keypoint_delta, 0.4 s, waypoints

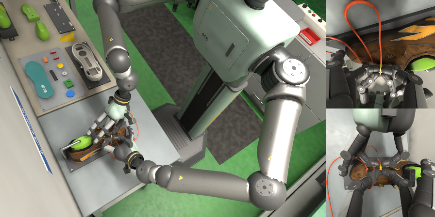R -28 851 345, -16 87 -47, -73 -43 -53, 1, tips 0 -9 145, 23 93 137, 0 9 147, -23 93 137. L -30 875 329, -58 48 66, -82 -35 -46, 1, tips 0 10 128, 23 -85 141, 0 -8 130, -23 -85 141. Base. Camera 1779, 18 86 48, 98 -20 0

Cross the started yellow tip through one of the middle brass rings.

R499488511497498496504501501t500503499i500500500m500495498r500500500 L507483504486507480505516491t500506500i500489493m500494500r500489493 B500500500
